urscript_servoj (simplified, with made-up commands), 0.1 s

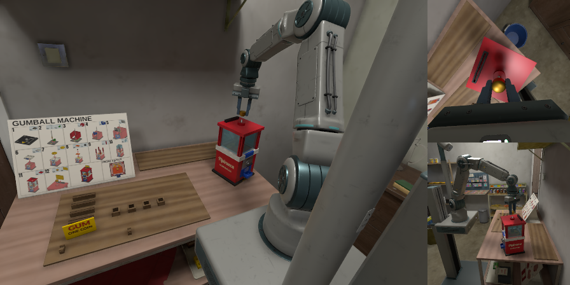R joints 33 26 21 92 -11 63 -147, 561 -158 329, 1 -1 -100, -67 -74 0, 28. Torso joints 598. Base. Camera -167 377 615, 78 -43 -45, -44 -89 9
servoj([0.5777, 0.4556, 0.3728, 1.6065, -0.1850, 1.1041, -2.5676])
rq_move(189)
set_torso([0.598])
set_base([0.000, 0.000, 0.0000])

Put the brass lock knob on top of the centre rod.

servoj([0.5768, 0.4606, 0.3715, 1.6141, -0.1874, 1.0920, -2.5655])
rq_move(254)
set_base([0.000, 0.000, -0.0002])
